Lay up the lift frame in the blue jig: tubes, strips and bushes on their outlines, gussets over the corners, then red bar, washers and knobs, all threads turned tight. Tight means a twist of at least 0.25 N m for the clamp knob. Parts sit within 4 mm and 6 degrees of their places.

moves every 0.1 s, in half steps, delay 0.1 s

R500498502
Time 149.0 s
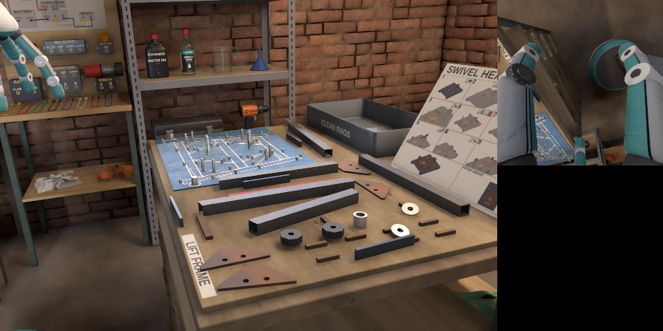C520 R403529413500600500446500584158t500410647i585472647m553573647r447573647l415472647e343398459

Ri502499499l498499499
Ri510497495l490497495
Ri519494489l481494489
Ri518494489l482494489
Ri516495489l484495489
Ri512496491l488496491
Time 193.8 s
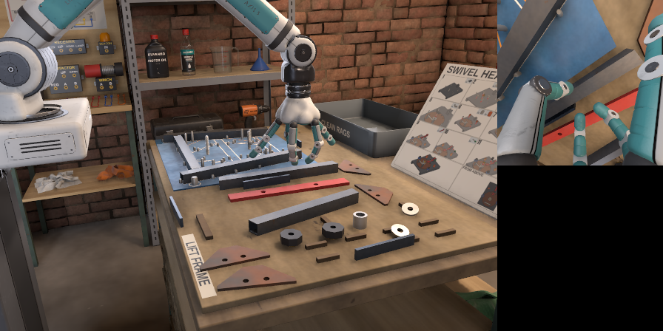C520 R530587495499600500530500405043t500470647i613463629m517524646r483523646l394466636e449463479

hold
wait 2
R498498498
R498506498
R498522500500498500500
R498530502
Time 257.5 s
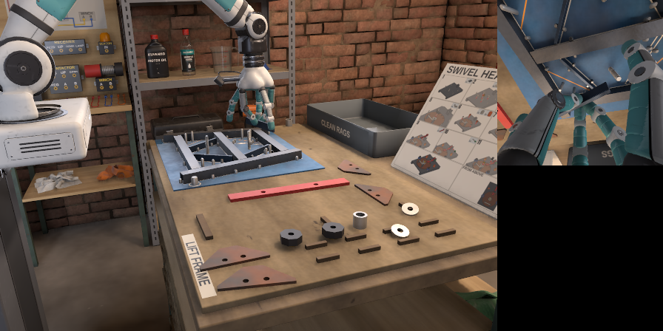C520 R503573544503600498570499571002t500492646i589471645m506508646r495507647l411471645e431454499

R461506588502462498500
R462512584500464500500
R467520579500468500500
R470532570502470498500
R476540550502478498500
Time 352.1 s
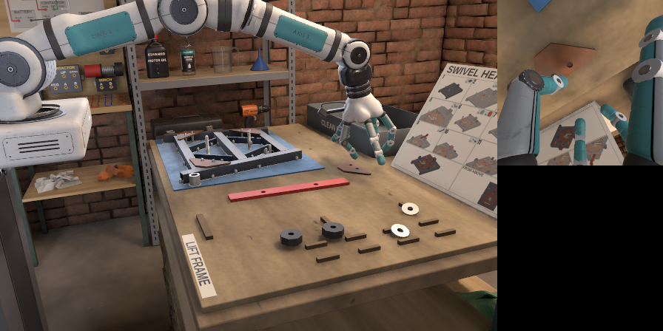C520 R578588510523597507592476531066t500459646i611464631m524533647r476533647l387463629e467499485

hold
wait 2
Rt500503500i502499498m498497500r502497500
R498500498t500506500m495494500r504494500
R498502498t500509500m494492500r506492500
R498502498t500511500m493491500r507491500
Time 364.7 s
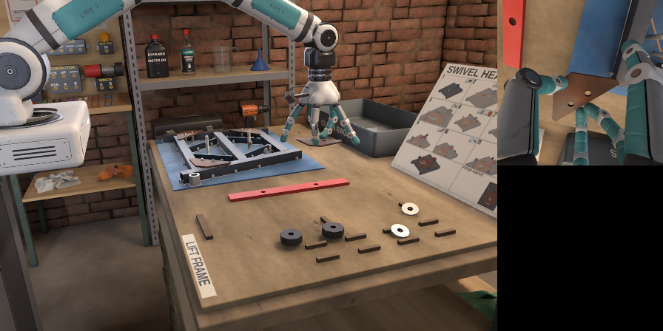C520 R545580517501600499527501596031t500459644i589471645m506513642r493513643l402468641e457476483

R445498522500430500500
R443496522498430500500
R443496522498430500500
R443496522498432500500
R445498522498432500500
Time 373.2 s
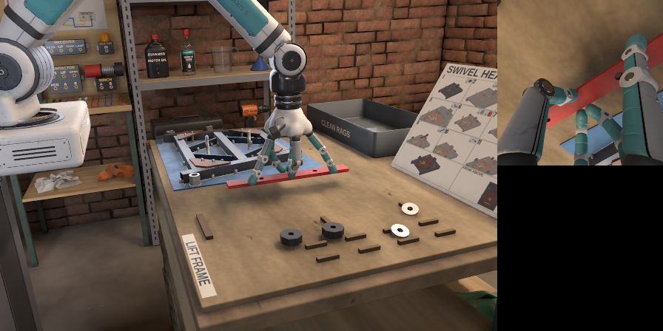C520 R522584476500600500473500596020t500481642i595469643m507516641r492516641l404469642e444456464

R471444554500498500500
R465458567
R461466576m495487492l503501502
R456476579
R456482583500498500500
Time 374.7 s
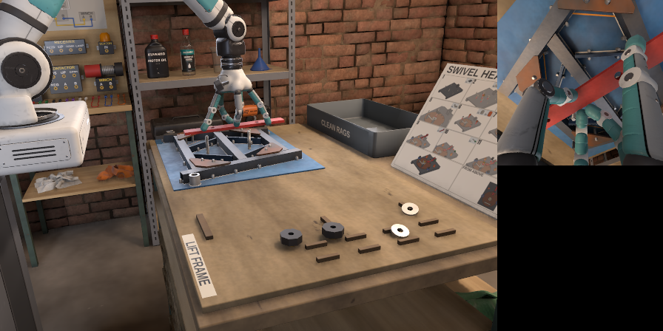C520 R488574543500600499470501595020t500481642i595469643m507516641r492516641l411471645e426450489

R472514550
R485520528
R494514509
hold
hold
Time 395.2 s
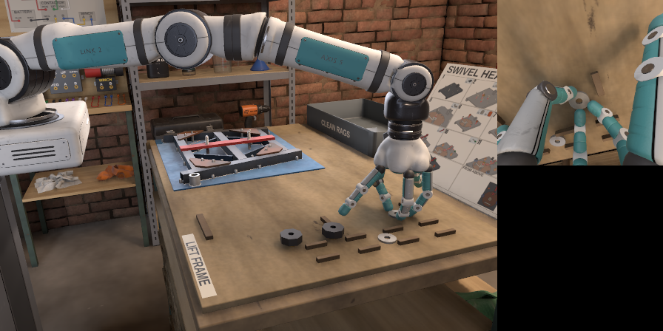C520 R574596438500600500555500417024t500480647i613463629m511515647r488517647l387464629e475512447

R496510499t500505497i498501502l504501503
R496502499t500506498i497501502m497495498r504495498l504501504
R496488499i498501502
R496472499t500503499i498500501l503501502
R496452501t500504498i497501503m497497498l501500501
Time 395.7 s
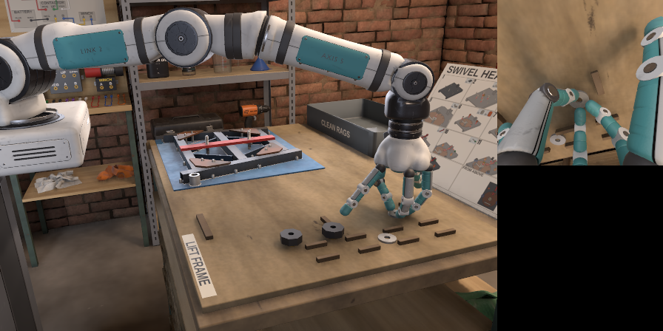C520 R574594438500600500555500417017t500483646i610464632m510512646r490514646l391465633e475510447

R488438512r502497498
R479434526t500505497i496501503m496496497r503496497l503501502
R469440545500504500500t500506497i499500500m496495497r503495497l501501501
R460452560t500507496m496495496
R456464571500504500500t500508496i498501502m495494496r504494497l502501502
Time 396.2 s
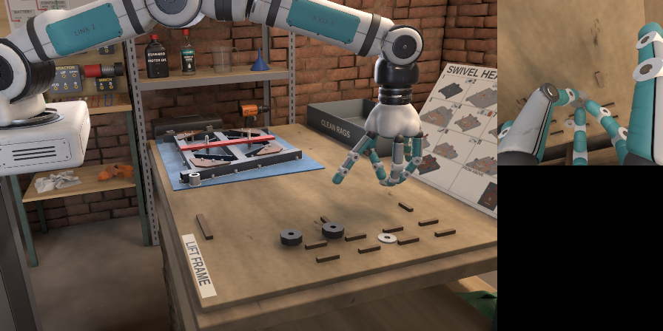C520 R569580445500600500554500416017t500483645i606465635m510512646r490514646l393465635e471494450

R451474574500506500500t500509495i496501503r505494496l502501502
R449482578500506500500m494493495r505493495l502500501
R446486581500504500500t500510494i498501501m494492495r506492495l500500499
R445488585500506502500t500511493i498501501m493492494
R443492585500506502500t500512493i498501501m493491494r506491494
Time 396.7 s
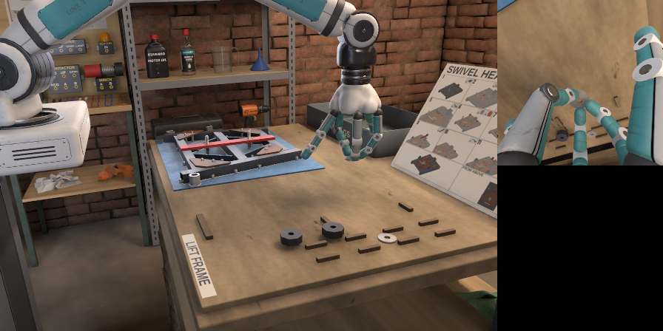C520 R554574469500600499549499413017t500484645i602467637m510512646r490514646l398467638e460472462

R443496585502506500500
R443498587502506500500t500514492i498501502m492490493r507490493l497499497
R442498589500506500500m491489492r507489492
R442498589500506500500t500515491i498501502r508489492l497499498
R443498587502506502500t500516490i498501501m490488491r508488492
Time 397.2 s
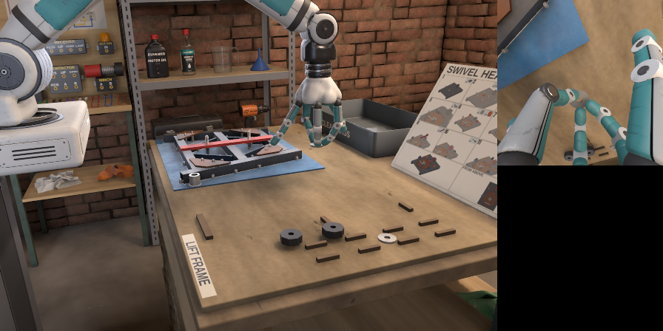C520 R540574491501600499544499410017t500483645i600468639m510512646r490514645l399467639e452464470

R443498587502506502500
R443498587500506500500t500518489i498500501m489487490r509487491l499499499
R443498587500506500500
R443500587502504500500t500519488i498500501m488486489r510486490
R443500585502504500500t500520487i498501501r510485489l501500501
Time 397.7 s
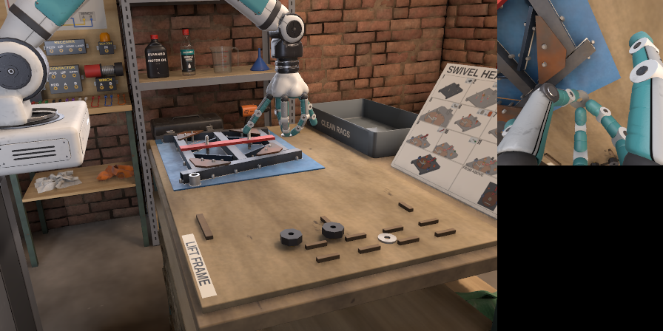C520 R524574516500600499539499408017t500484645i597468641m510512646r491514645l397466637e444459480

R443498583502506500500i497501501m487485488l502501501
R446498581502506500500t500521486i498501501m487484487r511484488
R449502578500506500500
R451502576500506500500t500523484i498501501m486483486r511483487
R451504574502504500500
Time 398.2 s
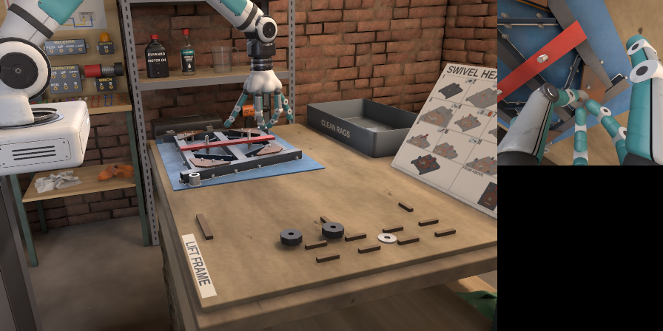C520 R508575542500600499533499406017t500484645i594469642m511512646r491514645l403468642e437458492

R452506568502504500500t500524483i498501501m485482485r512482486l496499497
R463510554
R474512538502502500500t500525482i498501501m484481484r513481485l496499497
R486508518
Rt500526481i497501502m484481483r513480484l497499498
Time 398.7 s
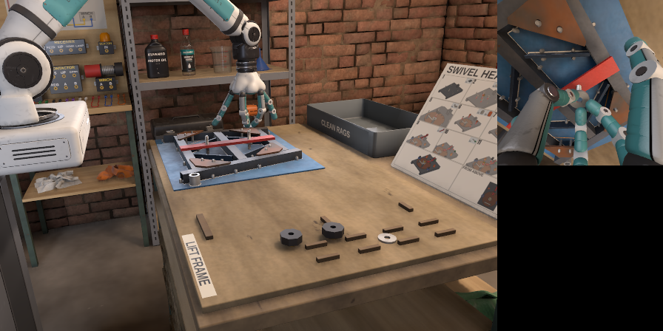C520 R499578555500600500531500405017t500484645i592470643m511512646r491514645l403469642e435460497

hold
hold
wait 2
R499498496
R499498494
hold
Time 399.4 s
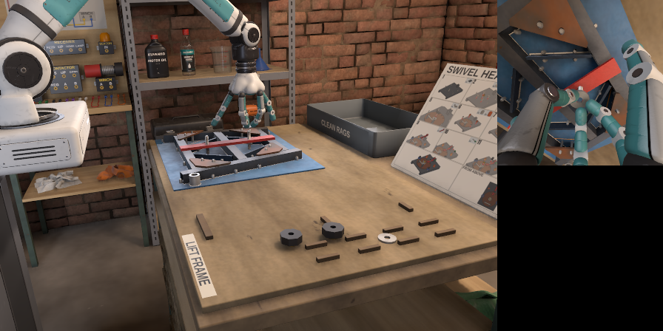C520 R499578555500600500531500405017t500484645i589471645m511512646r491514645l403468642e435460498

hold
hold
R498506498501500496500
R498512498501500494500
R500514498
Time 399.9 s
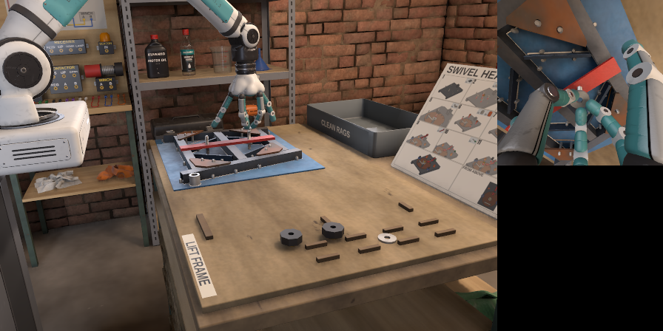C520 R499579555502600500531500405017t500484645i589471645m511512646r491514645l403468642e434460498

R501512496500500498500
R501506496
R498500498
hold
hold
R498510498
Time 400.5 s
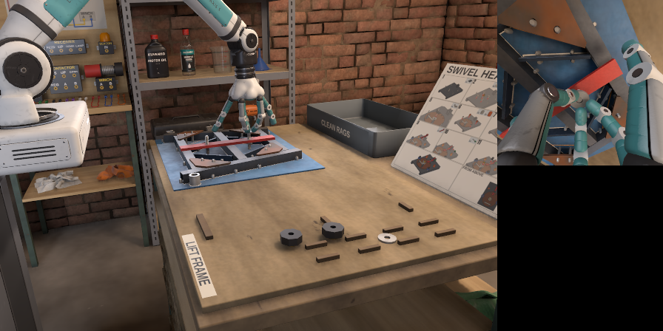C520 R500582555503600500531500405017t500484645i589471645m511512646r491514645l402468642e435461498

R498520498
R498522498
R498518498
R499510496
hold
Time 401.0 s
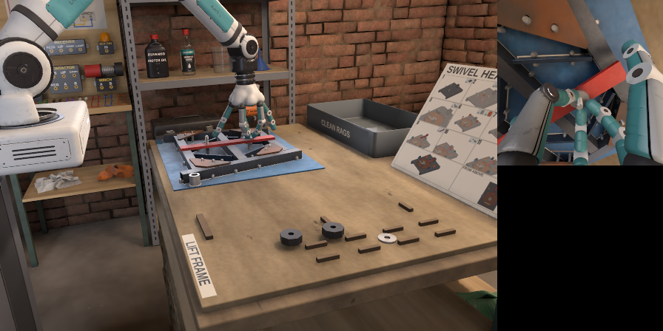C520 R499587555503600500531499405017t500484645i589471645m511512646r491514645l402468642e436463500

hold
Rt500525482r513480485l497499498
Rt500518488i506498497m489487489r508486490l496499497
Rt500502497i515495491m498500497r500498498l490497492
Rt500490501i518494489m504509500r493507501l492497494
R498498498t500488502i516495489m506511501r492509502l486495488
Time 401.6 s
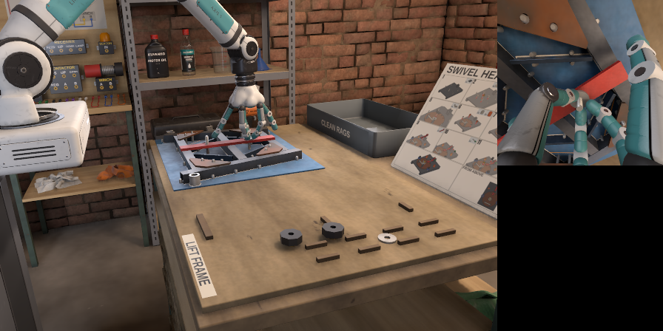C520 R500587555503600500531500405019t500482644i601467638m511513644r490514644l398467638e436463500

Rt500488502i511496491m506510502
Rt500495501r497504501l493498493
Rt500499500m501501500
Rt500501500i503499497l497499497
Rl498499498
hold
R498494498l496499496
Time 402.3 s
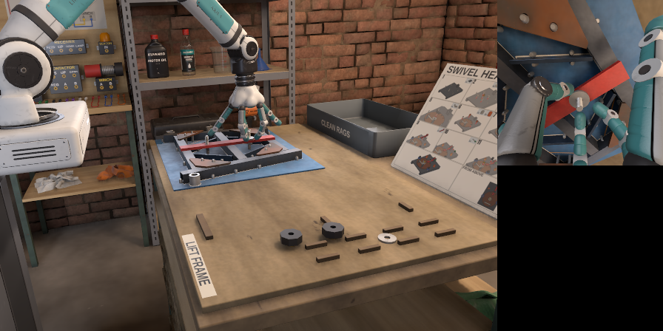C520 R499587555503600500531500405039t500472646i611464631m517522646r484522647l390464632e436463500

R498476498
R501456492500502500500
R512452468500512500500
R523462441502522500500l497499497
R531474424502528500500
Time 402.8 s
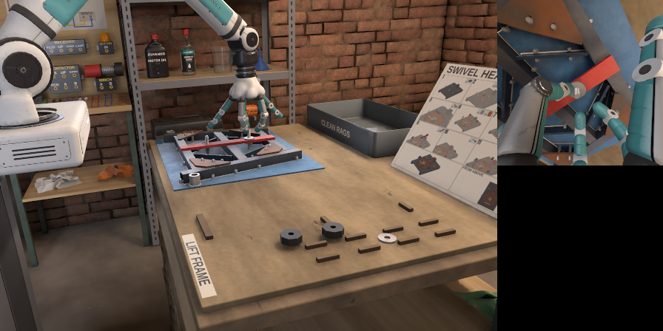C520 R501579550503600500525500403039t500472646i611464631m517522646r484522647l390464632e435458494

R536484415500530500500l496499496
R537490411500532500500
R538494407500534502500
R539494404500534502500
R541496402500536500500
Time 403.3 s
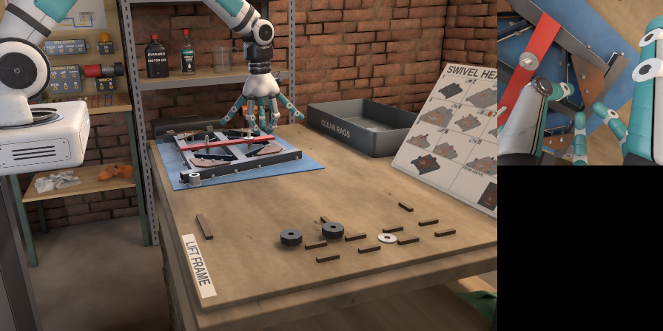C520 R511576529502600501498501400039t500472646i611464631m517522646r484522647l389464631e437455485

R541498402500536500500
R541498404500536500500
R541498404500536500500
R541498402500534500500
R541498402500534500500
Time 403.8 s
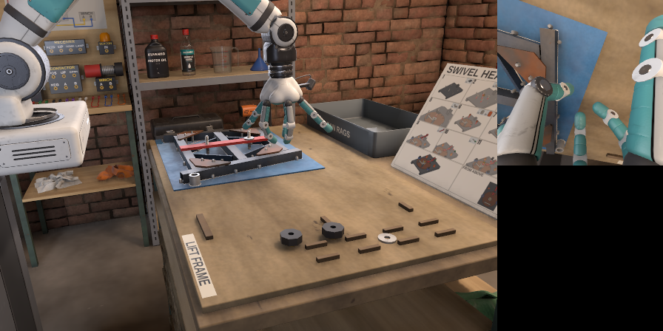C520 R523576503502600501464501407039t500472646i611464631m517522646r484522647l389464631e442455475

R541498402500536500500
R539498402500536500500
R541498402498536500500
R541498402498536500500
R541500404500536500500
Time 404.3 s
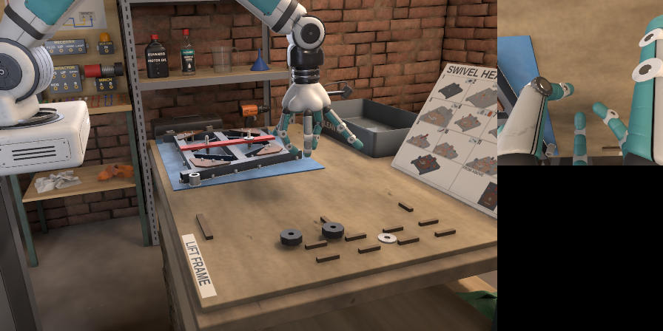C520 R536575473501600500432501427039t500472646i611464631m517522646r484522647l389464631e449460462

R541498404500536500500
R539498404500534500500
R539500404500534500500
R538502406498534500500
R538504409498534500500
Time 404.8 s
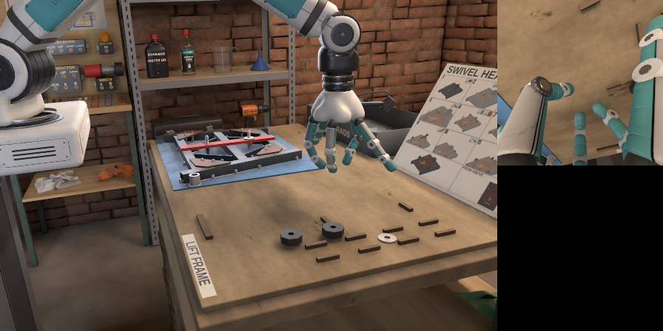C520 R546576449500600501413501451039t500472646i611464631m517522646r484522647l389464631e455466453

R537506413500532500500
R536510415500532500500
R534516417498530500500
R531524424498528500500
R527530434498526500500
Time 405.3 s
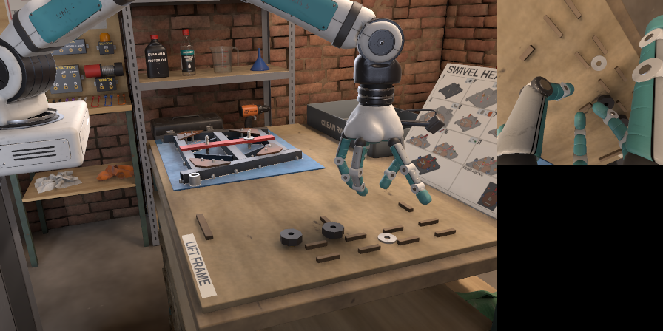C520 R558579422500600500401500483039t500472646i611464631m517522646r484522647l389464631e465483440

R519536455500518500500
R509536475500508500500
R502522490498504498500
hold
hold
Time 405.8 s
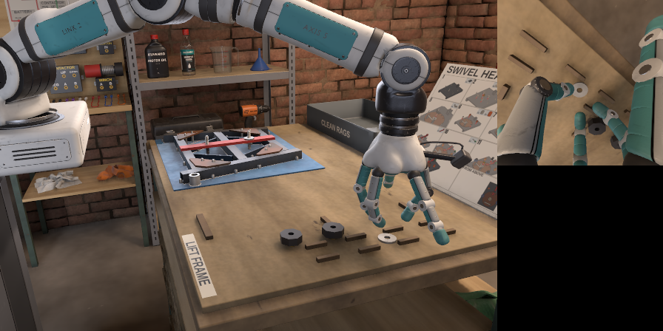C520 R562588413500600500400500495039t500472646i611464631m517522646r484522647l389464631e468492436

hold
hold
hold
R497496504
hold
R497498504
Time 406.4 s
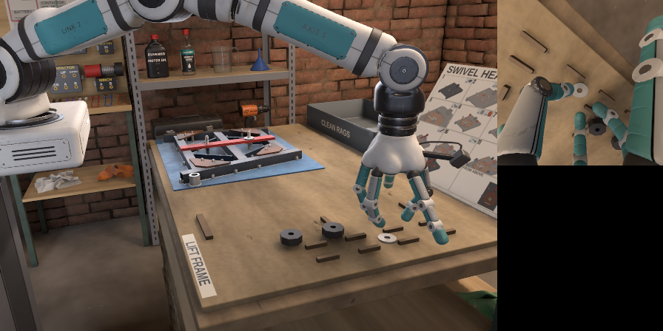C520 R562587414500600500400500495039t500472646i611464631m517522646r484522647l389464631e468491437

hold
hold
hold
R498516502
R496536501502500500500
R496540501
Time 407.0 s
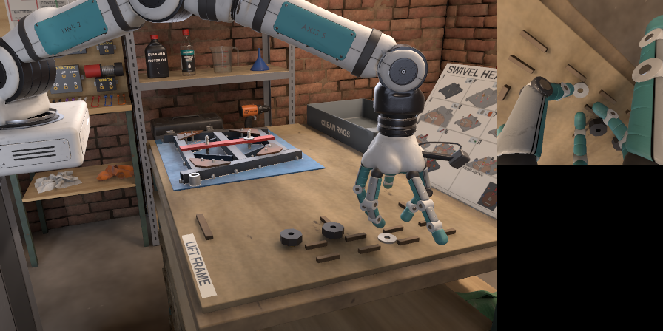C520 R562589414500600500400500495039t500472646i611464631m517522646r484522647l389464631e468492437

R498530500
R498522502
R496518501
R496510501
Rm500500501
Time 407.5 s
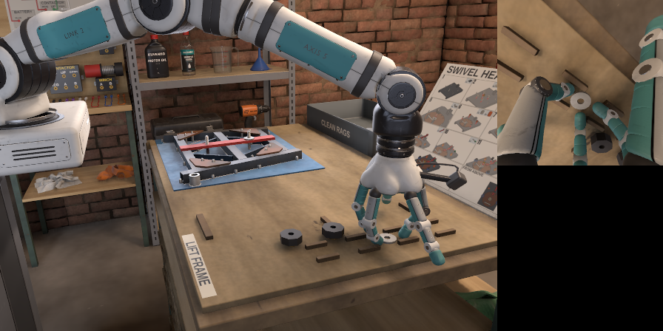C520 R562597414500600500400500495039t500473646i611464631m517522646r484522646l389464631e470496436

Rt500502500i501500499m499499500r501499500l499499499
Rt500506498i499500501m497496498r503496498l501500501
Rt500511495i496501503m494492496r506492496l503501503
Rt500519490i495501504m490486492r510485492l505502504
Rt500523485i494502505m487482488r513482488l506502505
R498494500t500515491i494502505m491488492r509487492l506502505
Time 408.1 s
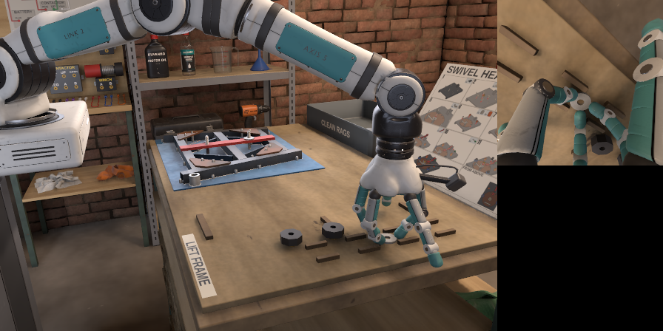C520 R562597414500600500400500495019t500484641i607465634m511515642r489515642l393465634e470497436

R498484500i494502505l506502505
R498466500l506502504
R495450503t500515490i498501501m492488492r510488491l503501502
R488440512500496500500t500516489r510487490
R481434525500490500500m490487491l503501502
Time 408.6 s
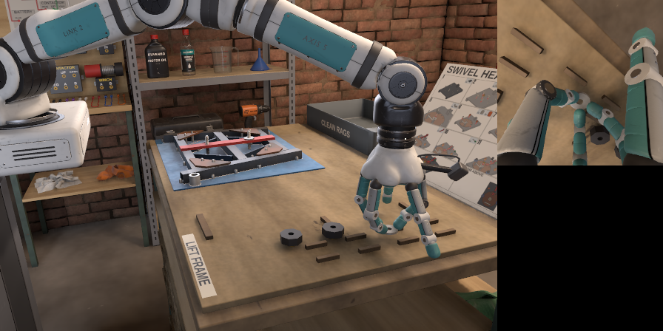C520 R562591414500600500400500495019t500484642i601467639m511514642r489514643l400468640e469493436

R469440543500482500500t500517489i501500499
R459452557500478500500
R451464566500474502500
R448472571500472502500
R447480575500470500500
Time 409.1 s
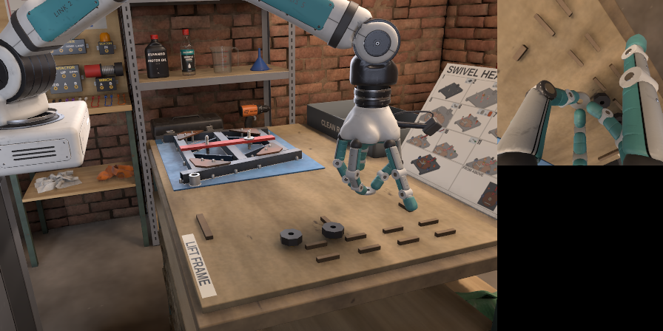C520 R553577426500600500402500478019t500484642i595469643m511514643r489514643l403469642e460474443

R445484577500468500500
R440490580500468500500
R440494582502468500500
R440496582502466502500
R439496584500466502500
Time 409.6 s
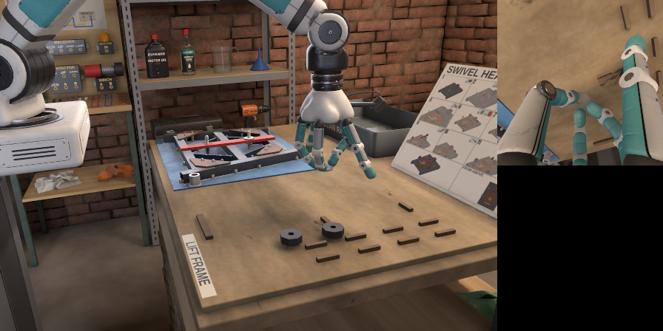C520 R537574448500600500414500450019t500484642i595469643m511514643r489514643l403469642e449460453

R437498586500466500500
R437498584502466500500
R437498584502466500500
R439498584500466500500
R439498584500466502500
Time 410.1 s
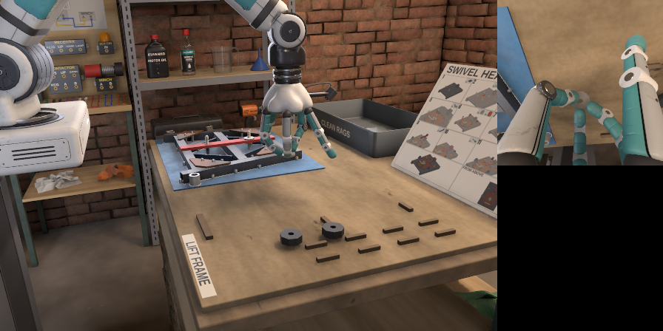C520 R519574475500600499438500422019t500484642i595469643m511514643r489514643l403469642e437449464

R439498584502466502500
R437500584502466500500
R438500582502466500500
R440498582502466500500
R439498584502466500500
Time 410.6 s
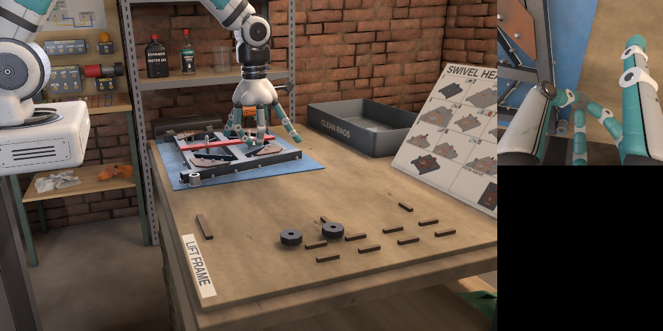C520 R502574498500600499467499406019t500484642i595469643m511514643r489514643l403469642e428445472

R439498584502466500500
R440498580500468502500
R442498579500468502500
R443500577502468500500
R443502575502468500500
